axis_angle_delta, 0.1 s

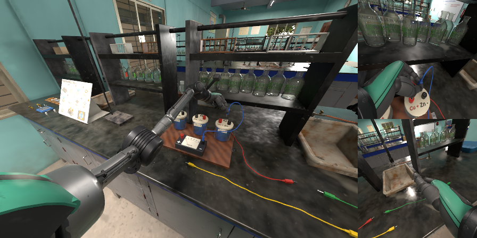R 366 -526 232, 50 51 -70, 71 -70 0, 0, tips 64 96 80, 23 80 105, 4 84 111, -14 78 105, -31 69 91. L 724 52 185, -2 -71 -71, -100 2 0, 1, tips 17 -36 124, 16 -59 125, 7 -45 63, -10 -43 57, -22 -41 52. Base. Head 25 28. Camera 119 38 485, 76 37 -53, 42 -91 -3

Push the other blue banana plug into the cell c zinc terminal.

right position: 0.0 0.0 0.0; thumb: 0.0 0.0 0.0; index: 0.0 0.0 0.0; middle: 0.0 0.0 0.0; little: 0.0 0.0 0.0
left position: -0.4 -0.3 0.0; rotation: -0.91 -0.42 0.01 0.7; gripper: 0.0; thumb: 0.1 -0.6 -0.2; index: 0.1 0.6 -0.2; middle: 0.0 0.0 0.0; ring: 0.0 0.0 0.0; little: 0.0 0.0 0.0
base: 0.0 0.0 0.0
